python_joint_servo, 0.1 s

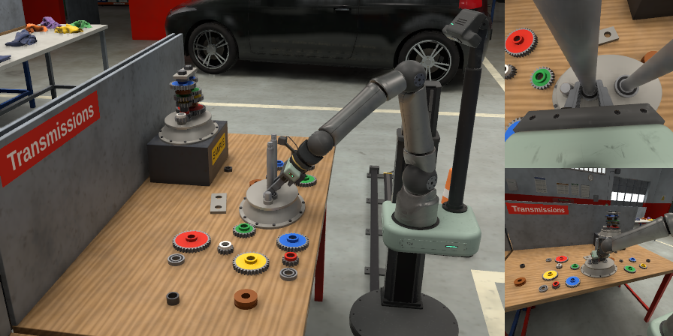R joints 47 9 -6 115 -51 32 77, 285 -484 87, -2 -68 -73, -100 3 0, 28. Torso joints 317. Camera 1920 -252 863, -91 -16 -39, -17 99 -2
arm.servo_j([0.828, 0.150, -0.107, 2.002, -0.895, 0.553, 1.348])
arm.gripper.move(0.028)
torso.move(0.317)

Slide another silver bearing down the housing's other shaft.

arm.servo_j([0.792, 0.079, -0.075, 2.015, -0.839, 0.637, 1.314])
arm.gripper.move(0.048)
